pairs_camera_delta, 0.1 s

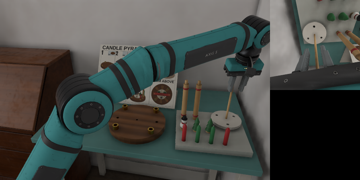R 376 -7 798, 4 76 65, -100 3 3, 30. Camera 1394, -4 -88 -48

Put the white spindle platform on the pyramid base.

position x=+1 y=-2 z=+11
